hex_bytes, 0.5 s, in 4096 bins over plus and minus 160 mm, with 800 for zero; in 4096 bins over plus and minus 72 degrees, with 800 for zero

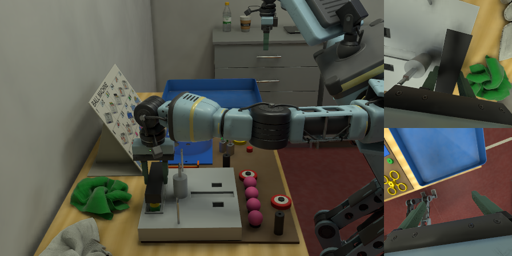R 308 433 1761, 0 100 0, 16 0 99, 110. L -120 621 988, 0 100 0, -100 0 2, 43. Base. Camera 728, -1 42 91, 100 3 0

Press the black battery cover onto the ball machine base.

80080080080080080000080B80F833800800800B1B800800800
